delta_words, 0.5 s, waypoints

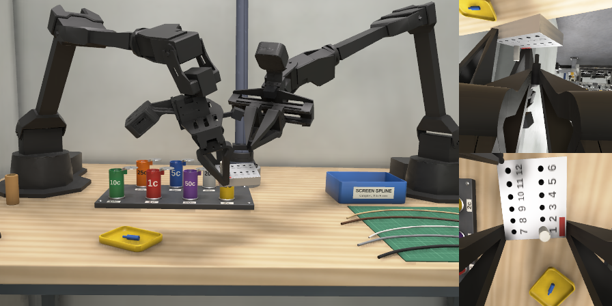R -13 144 697, 26 93 25, 17 21 -96, 55. L 38 96 717, -39 54 -74, 90 8 -42, 7. Camera 1106, 0 16 99, 100 -2 0

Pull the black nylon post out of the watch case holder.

R down 1 away 1 close 5 L right 1 up 3 near 2 tipaway 0 close 5
